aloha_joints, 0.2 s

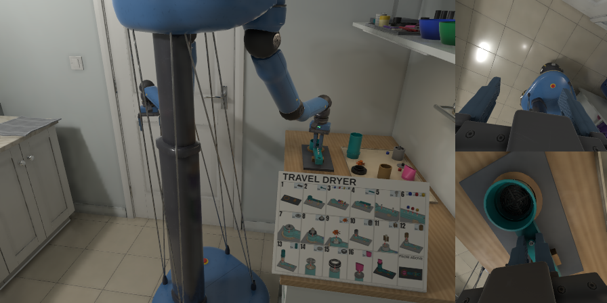R joints -9 34 54 0 -88 -15, 622 -131 889, 0 1 -100, 40 -92 0, 16. L joints 90 0 110 0 -110 -37, 80 564 929, 0 0 -100, 80 -60 0, 94. Torso joints 777. Base. Camera -721 -939 1547, 61 67 -42, 74 -67 0
[1.571, 0.000, 1.920, 0.000, -1.919, -0.649, 1.00, -0.152, 0.588, 0.950, 0.005, -1.535, -0.262, 0.17, 0.777, 0.000, 0.000, 0.000]

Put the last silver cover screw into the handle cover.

[1.571, 0.000, 1.920, 0.000, -1.919, -0.650, 1.00, -0.150, 0.577, 0.999, 0.005, -1.573, -0.264, 0.17, 0.777, 0.000, 0.000, 0.000]
